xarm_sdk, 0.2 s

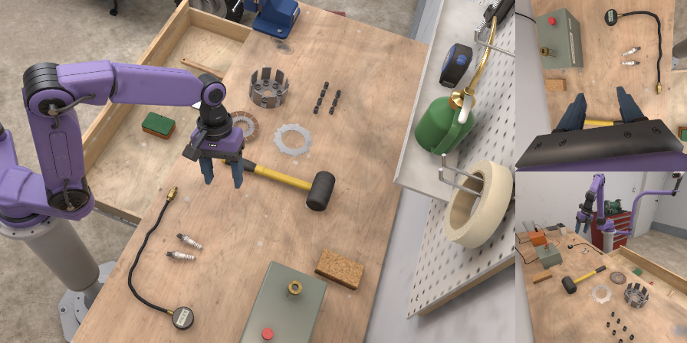R 420 -173 406, 1 -37 -93, -76 60 -24, 56. Camera 223 -614 1260, 27 43 -86, 91 -40 9
arm.set_servo_cartesian([419.7, -173.5, 405.7, -165.4, -16.2, -132.2])
arm.set_gripper_position(506)

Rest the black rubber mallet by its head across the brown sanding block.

arm.set_servo_cartesian([469.7, -162.0, 381.1, -163.2, -23.9, -113.9])
